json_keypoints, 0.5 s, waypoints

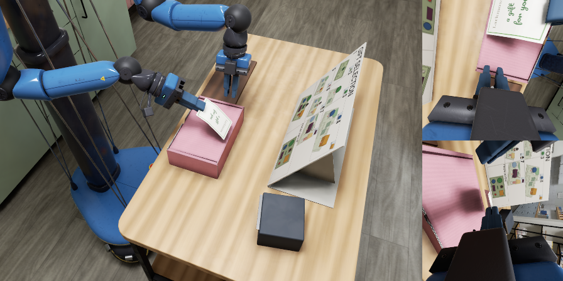R 469 -53 175, 84 20 -51, 51 1 86, 0. L 522 61 150, 3 -26 -97, -100 -9 0, 13. Base. Camera 776 -691 880, -25 58 -77, 93 37 -2
{"right": {"points": [368.4, -76.8, 235.3, 463.9, -52.8, 166.0, 474.3, -52.6, 183.4]}, "left": {"points": [518.8, 92.1, 265.5, 505.4, 59.6, 149.6, 538.4, 62.7, 149.7]}, "base": [0.0, 0.0, 0.000]}

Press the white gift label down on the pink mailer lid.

{"right": {"points": [358.1, -65.6, 227.6, 453.5, -41.3, 158.2, 463.8, -41.2, 175.4]}, "left": {"points": [518.6, 92.9, 265.4, 505.8, 59.3, 149.7, 538.8, 62.4, 149.9]}, "base": [0.3, 0.3, 0.000]}
